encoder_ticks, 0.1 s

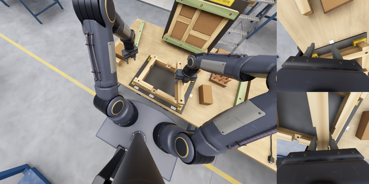R joints -23 35 -3 108 -24 47 19, 421 -87 163, 0 -1 -100, 34 -94 1, 38. L joints -4 34 -25 102 -7 41 49, 453 319 126, 0 -1 -100, 87 -50 0, 57. Torso joints 587. Base. Head 28 69. Camera 23 26 754, 32 17 -93, 46 -89 0
1791,2451,2013,3275,1771,2578,2260,38,1998,2437,1761,3207,1964,2517,2608,57,587,0,0,2048,2361,2830

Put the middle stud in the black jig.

1711,2536,2000,3154,1821,2626,2420,26,2087,2436,1741,3144,1995,2547,2583,57,587,0,0,2048,2361,2830
